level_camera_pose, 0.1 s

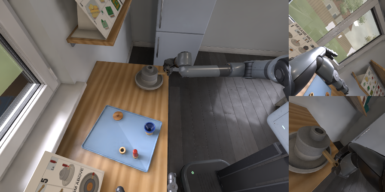R 162 689 733, -3 100 4, -33 -5 94, 18, tips 17 29 123, 25 64 125, 6 64 124, -14 43 56. L 11 380 40, -24 -4 97, 97 1 24, 96, tips 17 13 122, 29 -106 124, 6 -107 125, -18 -107 121. Camera 1653, 1 79 61, 100 -1 0
R541672433497600504467495594018t500500500i500500500m500500500r500500500 L503595260476496597597501524096t500500500i500500500m500500500r500500500

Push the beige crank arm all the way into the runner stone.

R539672433497600504467495594004t504526491i499485495m500489495
